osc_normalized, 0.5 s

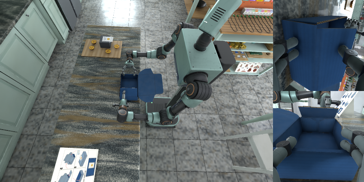R 462 -110 967, -2 100 -3, 99 2 10, 78, tips 0 -48 145, 12 47 147, -12 47 147. L 491 112 959, 1 -86 -50, 1 -50 86, 70, tips 0 44 146, 12 -43 147, -12 -43 146. Base. Camera 411 538 1910, -2 -45 -89, -100 -2 3

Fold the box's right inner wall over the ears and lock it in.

[-0.002, -0.003, 0.006, 0.000, 0.000, 0.000, -0.23, 0.000, 0.000, 0.000, 0.000, 0.000, 0.000, 0.000, 0.000, 0.000, -0.003, -0.049, -0.092, 0.397, 0.002, -0.002, 0.48, 0.000, -0.079, -0.012, 0.000, 0.072, -0.011, 0.000, 0.074, -0.006, 0.000, 0.000, 0.000]
